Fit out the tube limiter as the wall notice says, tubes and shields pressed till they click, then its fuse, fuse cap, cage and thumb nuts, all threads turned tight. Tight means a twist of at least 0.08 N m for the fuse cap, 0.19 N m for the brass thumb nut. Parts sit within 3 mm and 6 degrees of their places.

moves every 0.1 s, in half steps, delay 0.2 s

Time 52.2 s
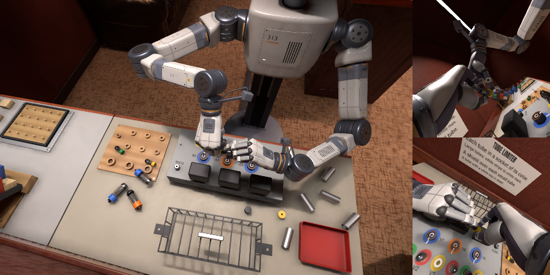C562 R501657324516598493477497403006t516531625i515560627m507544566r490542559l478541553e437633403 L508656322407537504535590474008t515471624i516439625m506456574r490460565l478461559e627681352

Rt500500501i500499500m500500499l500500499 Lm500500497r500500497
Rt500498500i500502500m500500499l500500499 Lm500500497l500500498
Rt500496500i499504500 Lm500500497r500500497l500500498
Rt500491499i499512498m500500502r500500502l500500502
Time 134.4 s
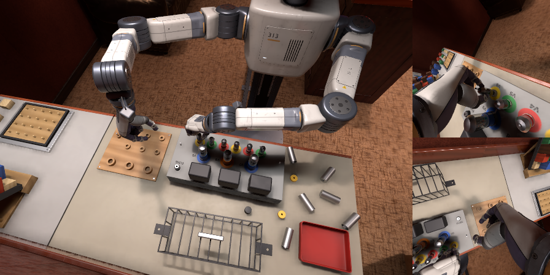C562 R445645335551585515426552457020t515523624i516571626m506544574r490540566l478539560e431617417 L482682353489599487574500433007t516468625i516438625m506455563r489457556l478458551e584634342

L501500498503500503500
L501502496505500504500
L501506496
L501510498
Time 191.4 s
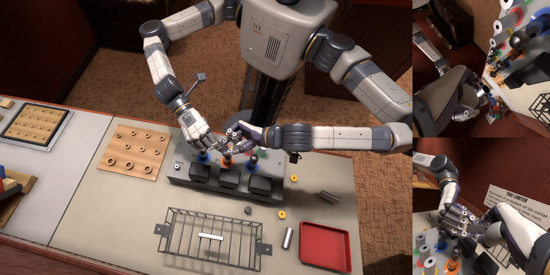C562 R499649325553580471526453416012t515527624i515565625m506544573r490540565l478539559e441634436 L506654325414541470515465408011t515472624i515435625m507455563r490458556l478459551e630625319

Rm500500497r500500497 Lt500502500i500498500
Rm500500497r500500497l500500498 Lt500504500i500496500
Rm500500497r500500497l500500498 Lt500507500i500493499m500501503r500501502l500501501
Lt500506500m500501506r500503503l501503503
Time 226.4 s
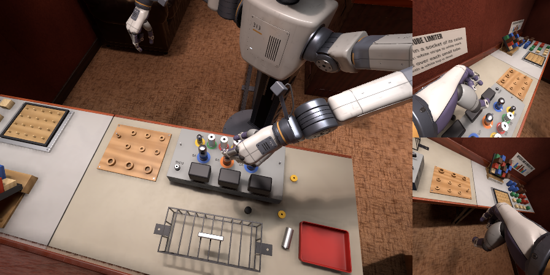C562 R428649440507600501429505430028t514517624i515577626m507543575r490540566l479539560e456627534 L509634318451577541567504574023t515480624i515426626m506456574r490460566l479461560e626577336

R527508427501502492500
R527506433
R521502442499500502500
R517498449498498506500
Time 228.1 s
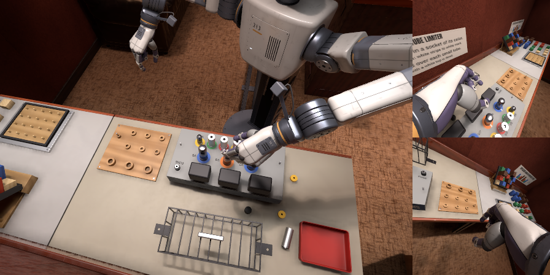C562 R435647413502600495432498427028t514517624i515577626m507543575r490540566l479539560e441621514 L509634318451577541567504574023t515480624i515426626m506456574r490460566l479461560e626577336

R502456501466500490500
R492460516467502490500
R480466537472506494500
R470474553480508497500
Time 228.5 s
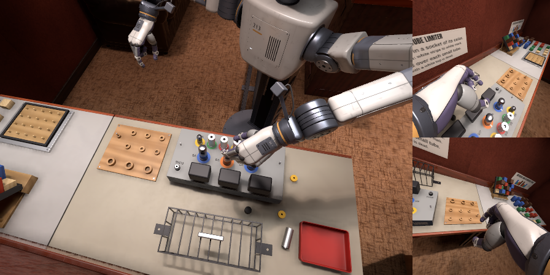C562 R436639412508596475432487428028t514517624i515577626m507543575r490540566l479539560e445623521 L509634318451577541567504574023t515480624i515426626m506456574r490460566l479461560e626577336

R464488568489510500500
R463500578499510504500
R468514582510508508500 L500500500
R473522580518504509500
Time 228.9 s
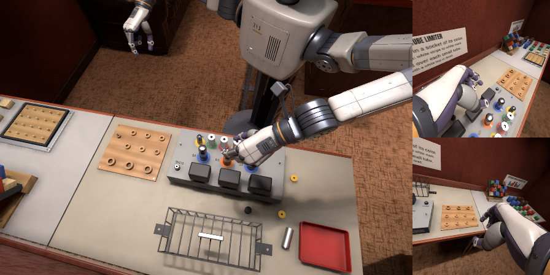C562 R430636423506594466428480434028t514517624i515577626m507543575r490540566l479539560e454627533 L509634318451577541567504574023t515480624i515426626m506456574r490460566l479461560e626577336

R480532572527500508500
R484538567532498505500
R491540560533496503500
R493538553531494503500
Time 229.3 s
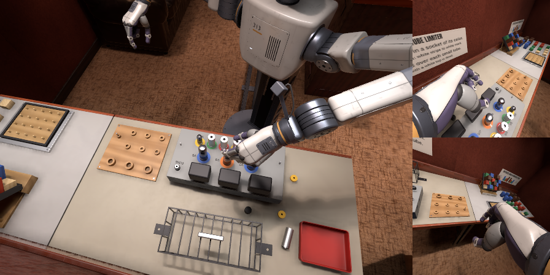C562 R425641438501598480428487432028t514517624i515577626m507543575r490540566l479539560e461629539 L509634318451577541567504574023t515480624i515426626m506456574r490460566l479461560e626577336

R498532542527492501500
R500526530521494501500
R500514517513496500500
hold
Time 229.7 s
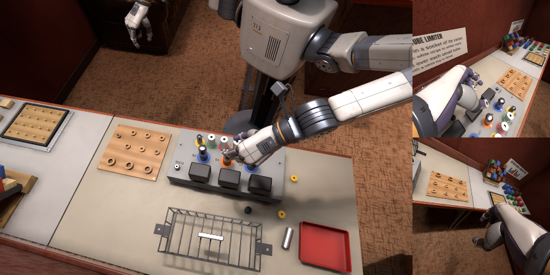C562 R425647447500600497431498428028t514517624i515577626m507543575r490540566l479539560e463629541 L509634318451577541567504574023t515480624i515426626m506456574r490460566l479461560e626577336

hold
hold
R506500483505496504500
R512500466512490509500
R523500442517482513500
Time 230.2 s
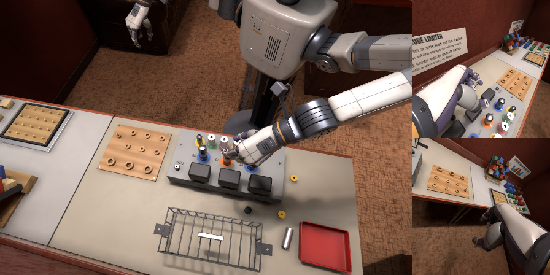C562 R425648449500600500431500427028t514517624i515577626m507543575r490540566l479539560e462628541 L509634318451577541567504574023t515480624i515426626m506456574r490460566l479461560e626577336

R529498432518480515500
R534498423515480516500
R534498423512484515500
R533500427505488510500e451484431
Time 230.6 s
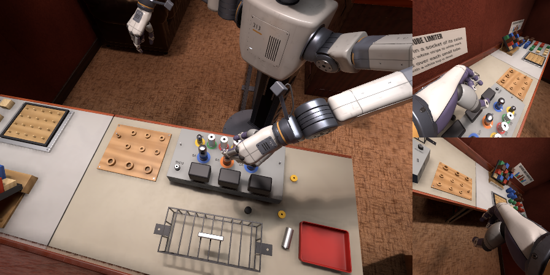C562 R429648438491599510440502420028t514517624i515577626m507543575r490540566l479539560e451626530 L509634318451577541567504574023t515480624i515426626m506456574r490460566l479461560e626577336

R531500433e458484440
R524500441496500501500e469482450
R518500451493506495500e475490457
R508500460488510491500
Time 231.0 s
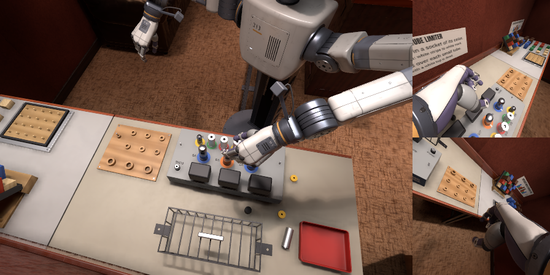C562 R435648425484598512445502416028t514517624i515577626m507543575r490540566l479539560e443623517 L509634318451577541567504574023t515480624i515426626m506456574r490460566l479461560e626577336

R501502468488514487500
R493502478487516484500
R488502485487518484500
R488500491488516485500
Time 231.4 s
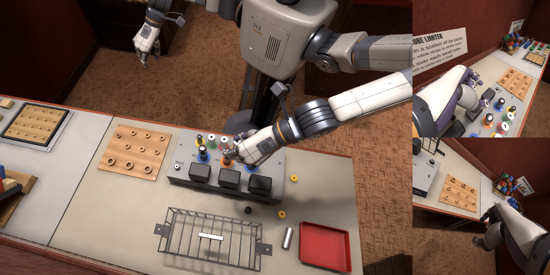C562 R436648417491599507439500420028t514517624i515577626m507543575r490540566l479539560e440622512 L509634318451577541567504574023t515480624i515426626m506456574r490460566l479461560e626577336

R489500494491514488500
R492500497
hold
hold
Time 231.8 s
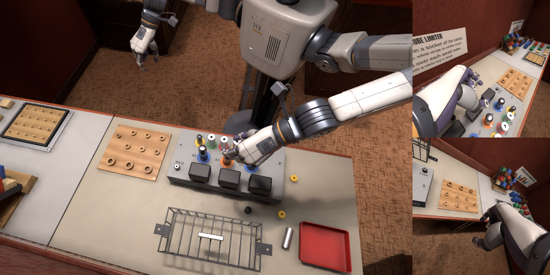C562 R435648415500600500432500427028t514517624i515577626m507543575r490540566l479539560e440623513 L509634318451577541567504574023t515480624i515426626m506456574r490460566l479461560e626577336

hold
R511508506504494499500
R519518511509488499500
R528528523513480498500
R528534534514478497500
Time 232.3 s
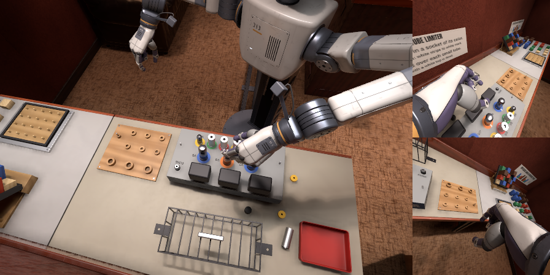C562 R435649416500600502433501426028t514517624i515577626m507543575r490540566l479539560e441623513 L509634318451577541567504574023t515480624i515426626m506456574r490460566l479461560e626577336

R521534546513478494500
R513532558509484493500
R499528568507492492500
R488520574
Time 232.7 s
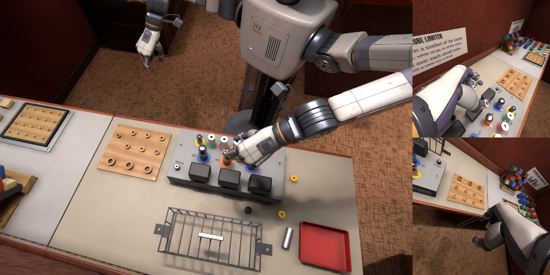C562 R440655423502599510444509418028t514517624i515577626m507543575r490540566l479539560e444625520 L509634318451577541567504574023t515480624i515426626m506456574r490460566l479461560e626577336

R476510577501506496500
R469498574496510499500
R461486567494514500500
R456474556492516504500
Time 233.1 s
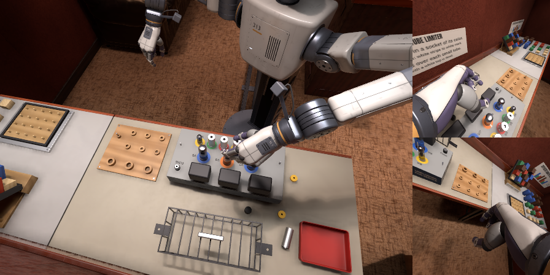C562 R437659437505599512444513418028t514517624i515577626m507543575r490540566l479539560e454627533 L509634318451577541567504574023t515480624i515426626m506456574r490460566l479461560e626577336

R456464546491518507500
R457460531488518509500
R465462519488514509500
R473470509492510505500
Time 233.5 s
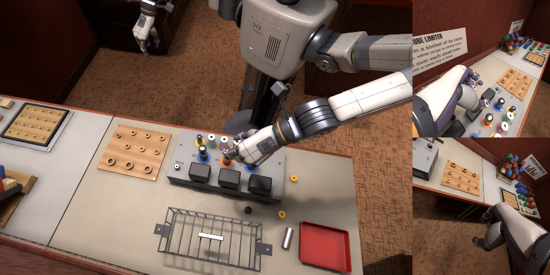C562 R429653447504600506436507424028t514517624i515577626m507543575r490540566l479539560e462628540 L509634318451577541567504574023t515480624i515426626m506456574r490460566l479461560e626577336

R484480503494504504500
R494492500e497506501
Re500506500
hold
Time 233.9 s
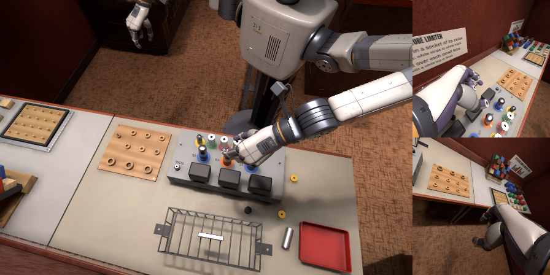C562 R424648448500600500431500427028t514517624i515577626m507543575r490540566l479539560e463628541 L509634318451577541567504574023t515480624i515426626m506456574r490460566l479461560e626577336

hold
R500490494502498507500
R502480488505496515500
R504470476507494522500
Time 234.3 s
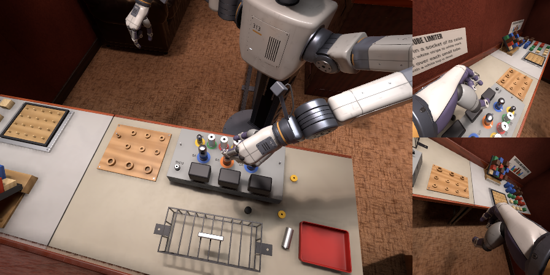C562 R425648448500600500431500427028t514517624i515577626m507543575r490540566l479539560e463628541 L509634318451577541567504574023t515480624i515426626m506456574r490460566l479461560e626577336

R505464468508494524500
R508464460506494525500
R510466455504494523500
R512476451501496515500
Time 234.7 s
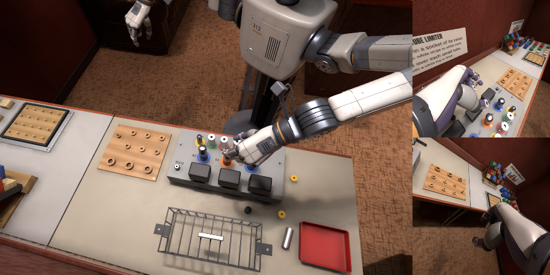C562 R425642444486599504435494425028t514517624i515577626m507543575r490540566l479539560e457627536 L509634318451577541567504574023t515480624i515426626m506456574r490460566l479461560e626577336

R514482445498498510500
R515496442496500501500e465486455
R516508438494500493500e466484453
R518520439495504485500e466488453
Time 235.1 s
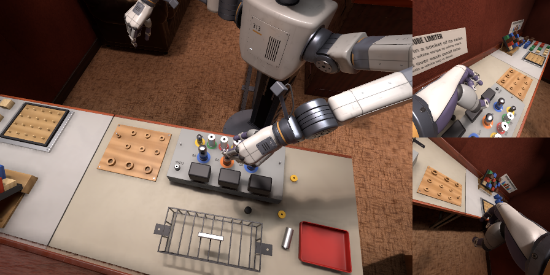C562 R427638434476597504437488423028t514517624i515577626m507543575r490540566l479539560e449625527 L509634318451577541567504574023t515480624i515426626m506456574r490460566l479461560e626577336

R520530439495504479500e468492452
R521536444496506475500
R519538447496506475500
R517534459497506478500
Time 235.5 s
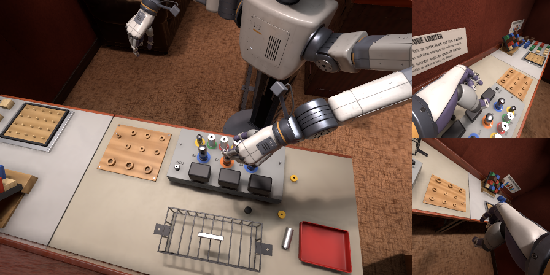C562 R431642423486599501435492425028t514517624i515577626m507543575r490540566l479539560e443623518 L509634318451577541567504574023t515480624i515426626m506456574r490460566l479461560e626577336

R513528471500504483500
R507514486499502491500
R504506495
hold
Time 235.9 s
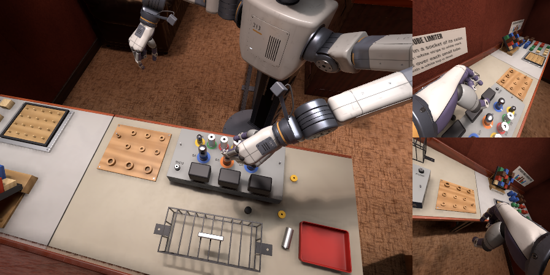C562 R434648415500600501431500427028t514517624i515577626m507543575r490540566l479539560e440623512 L509634318451577541567504574023t515480624i515426626m506456574r490460566l479461560e626577336

hold
R496480494492496504500
R491460488485492507500
R482436491475488510500
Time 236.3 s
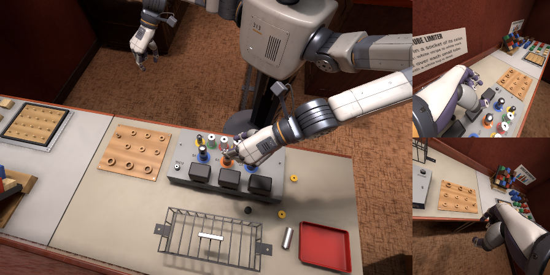C562 R434648415500600500431500427028t514517624i515577626m507543575r490540566l479539560e440623513 L509634318451577541567504574023t515480624i515426626m506456574r490460566l479461560e626577336

R473426503470490512500
R461424526467494515500
R450432550469500516500
R445450576476508514500
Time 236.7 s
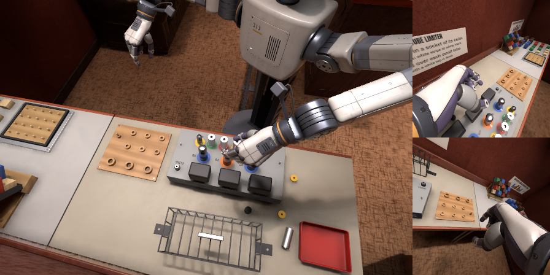C562 R430636413493598483437483424028t514517624i515577626m507543575r490540566l479539560e444623520 L509634317451577541567503574023t515480624i515426626m506456574r490460566l479461560e626577336

R444464595483512511500
R451486604493514508500
R463502601502514505500
R478522588513512500500e550514548
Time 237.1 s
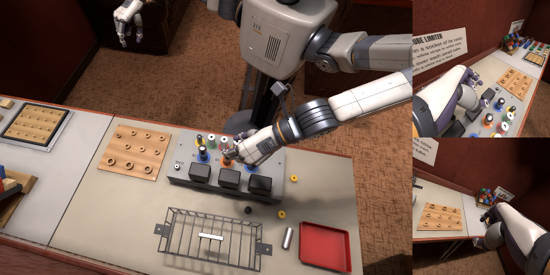C562 R420627428484594470436466431028t514517624i515577626m507543575r490540566l479539560e456626535 L509634318451577541567504574023t515480624i515426626m506456574r490460566l479461560e626577336

R494536570518508496500e533510531
R508552548525504490500e519506518
R521562531527500484500e508500507
R530568517527496480500e497496501
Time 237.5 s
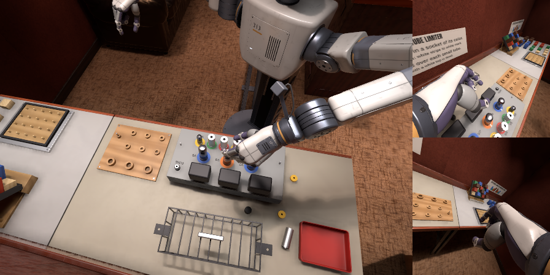C562 R416631444482596478431472433028t514517624i515577626m507543575r490540566l479539560e464628542 L509634318451577541567504574023t515480624i515426626m506456574r490460566l479461560e626577336

R533566510525494477500e493498495
R530558505522494480500e489496494
R523544502516496485500e490498492
R515524501510498491500
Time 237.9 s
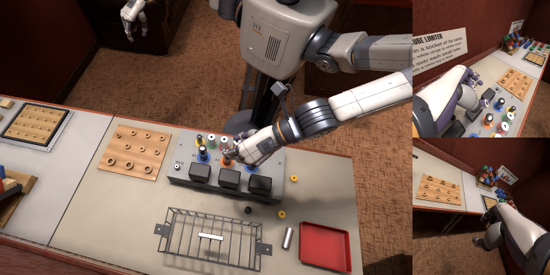C562 R422644448495600494430492429028t514517624i515577626m507543575r490540566l479539560e464628542 L509634318451577541567504574023t515480624i515426626m506456574r490460566l479461560e626577336

hold
R502500501
hold
hold
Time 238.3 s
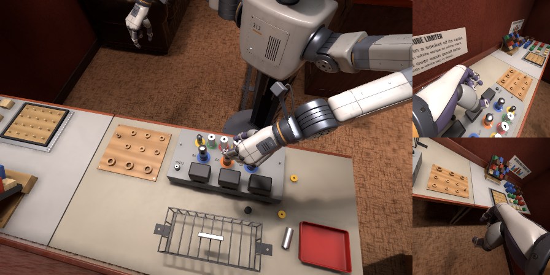C562 R425648448500600500431500427028t514517624i515577626m507543575r490540566l479539560e463627541 L509634318451577541567504574023t515480624i515426626m506456574r490460566l479461560e626577336

L522490470491498501500t500499500i500501500
L547480436483496500500
L572470407475494497500
L586472399474494497500e562532510
L593474398472494494500
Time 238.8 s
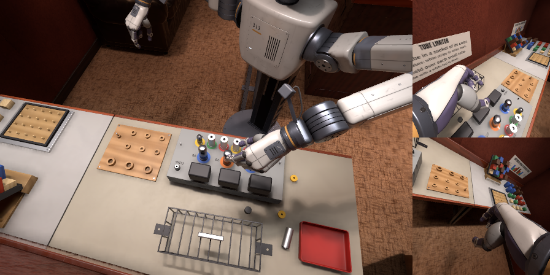C562 R425648449500600500431500427028t514517624i515577626m507543575r490540566l479539560e463627541 L516631308450580533566510575022t515479624i515427626m506456574r490460566l479461560e633580336

L598482402473494492500
L603488406476494491500
L608498409477494492500
L610508415480496491500e552562508
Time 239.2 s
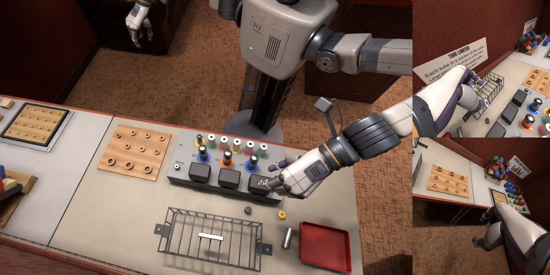C562 R424648449500600500431500427028t514517624i515577626m507543575r490540566l479539560e463627541 L534627288453587516563521575022t515479624i515427626m506456574r490460566l479461560e645589338

L613518418481498487500
L613528424482500485500
L611540430485502484500
L609558435487506483500e528576500
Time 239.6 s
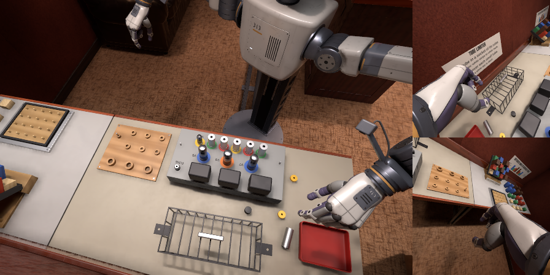C562 R425648448500600500431500427028t514517624i515577626m507543575r490540566l479539560e463627541 L556630272459591504564525573022t515479624i515427626m506456574r490460566l479461560e655602339

L605574440490510481500e518564498
L593592449493516478500
L577606458494522476500
L555622467496532475500
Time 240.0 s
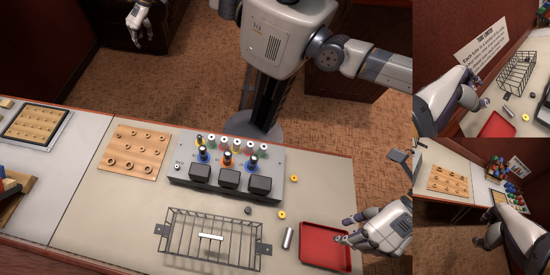C562 R425648448500600500431500427028t514517624i515577626m507543575r490540566l479539560e463627541 L576643260470595500571523567022t515479624i515427626m506456574r490460566l479461560e659616339

L535632474496540475500e459646461
L503634486499550474500e432644454
L474622495497558473500
L447600504496562475500
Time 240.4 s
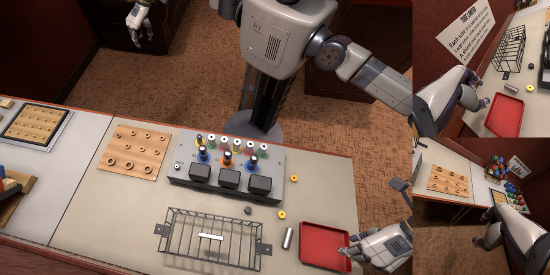C562 R425648448500600500431500427028t514517624i515577626m507543575r490540566l479539560e463627541 L585667255485599503588511547022t515479624i515427626m506456574r490460566l479461560e652639333

L435580510496564477500
L428558512495564479500
L423542512494566481500
L421524512494566483500
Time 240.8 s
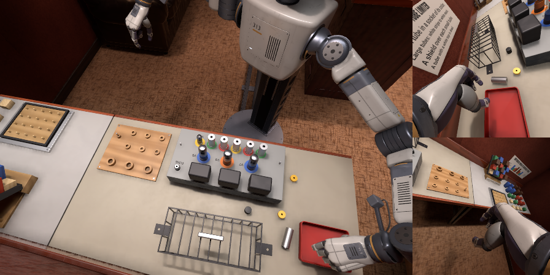C562 R425648449500600500431500427028t514517624i515577626m507543575r490540566l479539560e463627541 L574684257502600503600498507022t515479624i515427626m506456574r490460566l479461560e633652324

L423514512492564482500e404488467
L435522508493554485500
L454540502493538489500
L475558499498522495500
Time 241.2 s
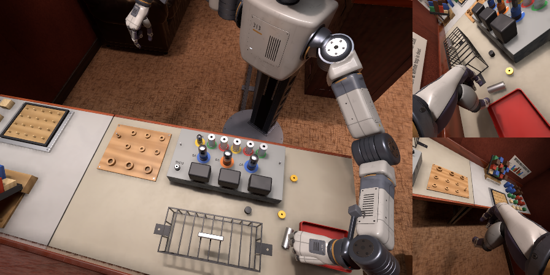C562 R424648448500600500431500427028t514517624i515577626m507543575r490540566l479539560e463627541 L560688258513599495593486467022t515479624i515427626m506456574r490460566l479461560e615651318

L491560497499508497500
L499542496
hold
hold
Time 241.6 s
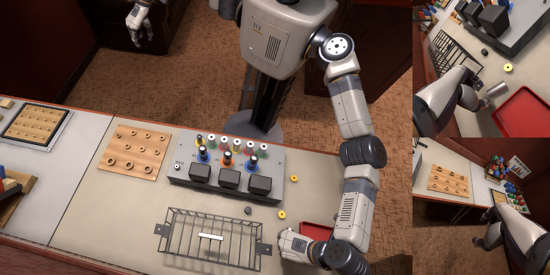C562 R425648448500600500431500427028t514517624i515577626m507543575r490540566l479539560e463627541 L557699258516599493589483458022t515479624i515427626m506456574r490460566l479461560e609654317

hold
hold
hold
L500526500
L499550502
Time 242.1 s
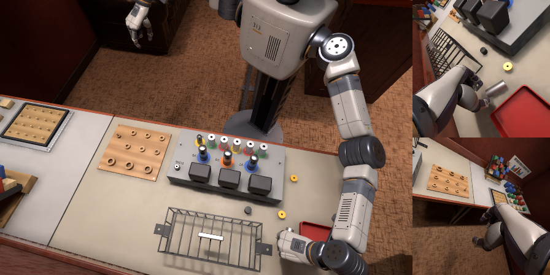C562 R425648448500600500431500427028t514517624i515577626m507543575r490540566l479539560e463627541 L557699258516599493589483459022t515479624i515427626m506456574r490460566l479461560e609654317

L501562503
L500552500
L500532500
hold
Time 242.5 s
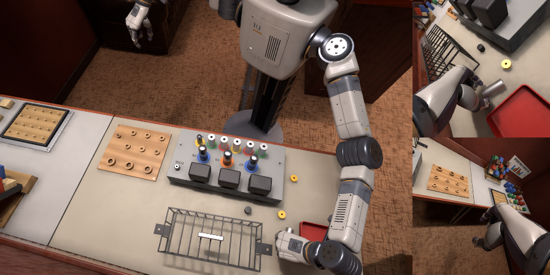C562 R425648448500600500431500427028t514517624i515577626m507543575r490540566l479539560e463627541 L557707258516599493589483459022t515479624i515427626m506456574r490460566l479461560e608657318

hold
hold
Lt500495500i500506500
hold
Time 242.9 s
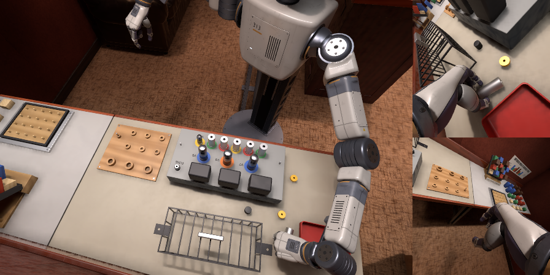C562 R425648449500600500431500427028t514517624i515577626m507543575r490540566l479539560e463627541 L557710258516599493589483459022t515479624i515427626m506456574r490460566l479461560e608658319

Lt500496500i500507500
Lt500496500i500507500
Lt500496500i501507500
Lt500498500i500504499
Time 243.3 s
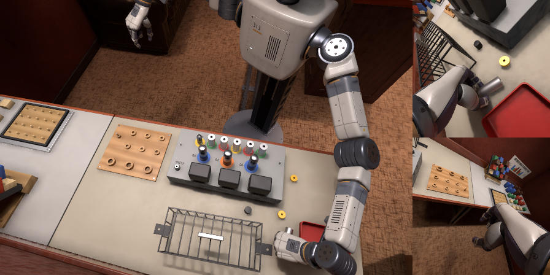C562 R425648448500600500431500427028t514517624i515577626m507543575r490540566l479539560e463627541 L557710258516599493589483459014t515474624i515434626m506456574r490460566l479461560e608658319

Lt500494498i501507497m500500499r500500499l500500499
Lt501489497i502510496m500500497r500500497l500500497
R498498482499498502500 L500488500t501487497i502510497l501500497
R494496453499494504500 L500466500i501510497m500500497r500500497
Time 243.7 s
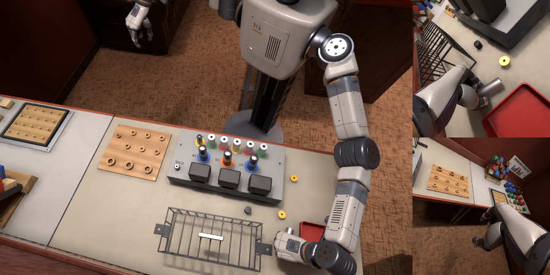C562 R425648448500600500431500427028t514517624i515577626m507543575r490540566l479539560e463627541 L557710258516599493589483459012t515474624i516437625m506456573r490460565l478461558e608658319

R490492416497490508500 L494436504504496501500m500500497r500500497l501499498
R493490385495486509500 L488412510508488501500m500500497l501500498
R502490367493484508500 L481396517515480501500m500500497r500500497l500500498
R511492359491482507500 L480388520518472502500
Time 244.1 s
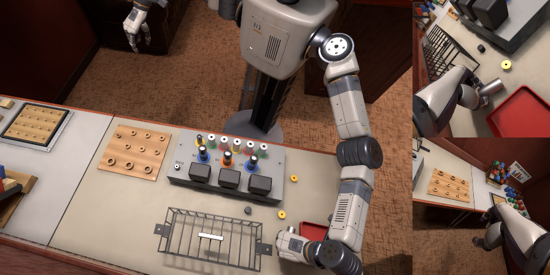C562 R423647435496600499435497424028t514517624i515577626m507543575r490540566l479539560e454626532 L556700259515599495591484461012t515473624i515437625m507456569r490460561l479460555e609655318

R520496363491482507500 L478388524522468504500m500500497r500499497l500500498
R532496365487482506500e445492399 L478390526526466505500e502464490
R542498368486484503500e454490400 L471394532528464506500m500500497r500499498l500499498e501470492
R550496369485484501500 L467398539528462504500
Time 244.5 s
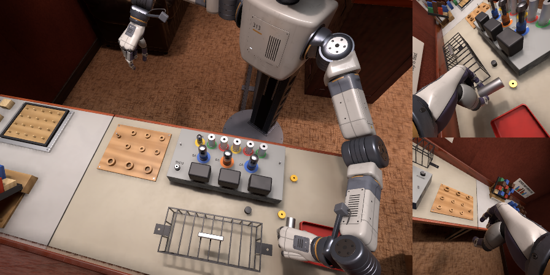C562 R426646408493599492445489417028t514517624i515577626m507543575r490540566l479539560e440625512 L552679264512599511597490478012t515473624i515437625m507456566r490459558l479460553e609649316

R557498374484484498500 L456408550530458505500
R564500378484484496500 L449424558530458505500m500499499r499499499l500499499
R570500383483484494500 L441442568532456505500
R578496386484484492500e486504399 L436456577532456505500
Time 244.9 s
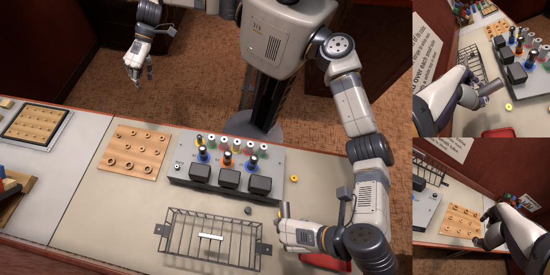C562 R437645384495598482454482413028t514517624i515577626m507543575r490540566l479539560e433624493 L544661273504595532600495502012t515473624i515437625m507456564r490459557l478459552e610647316

R585496390483486489500e492500405 L432474582532456505500r500499499
R591494397483488489500 L430488585530458505500e523532513
R595494403481488487500 L430498585530458505500
R600490407482486485500 L428498586530460507500
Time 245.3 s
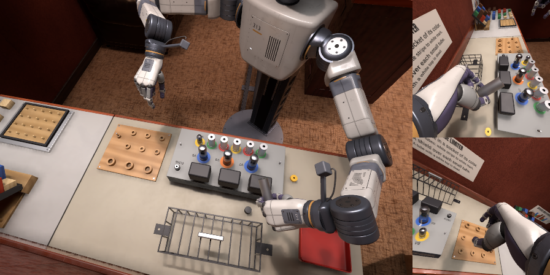C562 R453645362503596472461475411028t514517624i515577626m507543575r490540566l479539560e431625474 L531655289490587549595495529012t515473624i515437625m507455563r490458556l478458551e613653317

R603490412481486482500 L427502588528462506500
R607486418481488482500 L427502588526466505500
R607484424482490480500 L431504583522470504500
R608480433484490479500 L437502579520474503500
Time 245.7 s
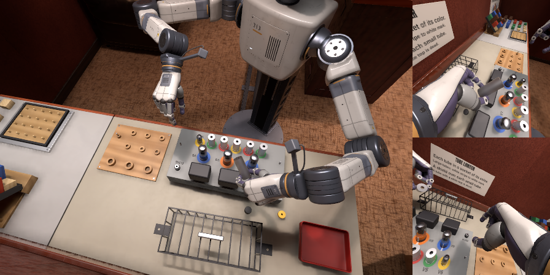C562 R473642345516591461466468412028t514517624i515577626m507543575r490540566l479539560e434628456 L516654306473577559586491551012t515473624i515437625m507455563r490457556l478458551e615658320

R591486444487492483500e526514429 L446500566514480503500
R568498459491494488500e521512448 L458500551510486502500e480512503
R539510476496498494500e514510469 L474500531
R519512490e504510489 L487502517
